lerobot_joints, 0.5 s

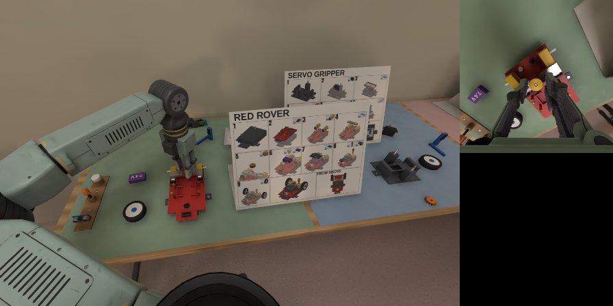R joints -66 99 84 112 80 92 -11, 673 71 88, 0 0 -100, -59 -81 0, 32. Torso joints 621. Base. Head -8 45. Camera 237 -11 573, 70 -10 -71, -14 -99 0
{"j1.pos": -65.9, "j2.pos": 98.6, "j3.pos": 84.4, "j4.pos": 112.3, "j5.pos": 79.9, "j6.pos": 92.1, "j7.pos": -11.0, "grip.pos": 26, "t1.pos": 620.7, "forward.pos": 0.0, "left.pos": 0.0, "turn_left.pos": 0.0, "pan.pos": -8.0, "tilt.pos": 44.9}

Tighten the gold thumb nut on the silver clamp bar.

{"j1.pos": -66.2, "j2.pos": 102.4, "j3.pos": 87.0, "j4.pos": 112.2, "j5.pos": 77.2, "j6.pos": 88.2, "j7.pos": -73.5, "grip.pos": 26, "t1.pos": 620.7, "forward.pos": -0.1, "left.pos": 0.0, "turn_left.pos": 0.0, "pan.pos": -8.0, "tilt.pos": 44.9}
